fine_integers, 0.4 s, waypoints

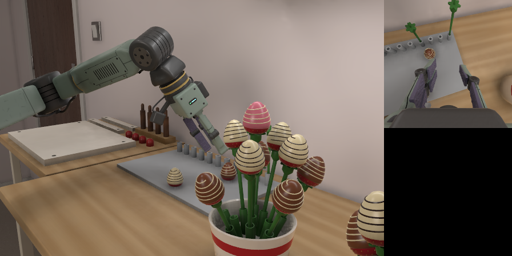R 766 -194 127, 50 -20 -84, -28 -96 7, 50. Base. Camera 241 -784 358, 60 76 -24, 78 -62 -1
76612,-19390,12732,28627,-3767,8143,4982,0,0,0

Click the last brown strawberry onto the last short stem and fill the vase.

83180,-15911,9932,29736,-2567,7963,4982,-54,-18,1
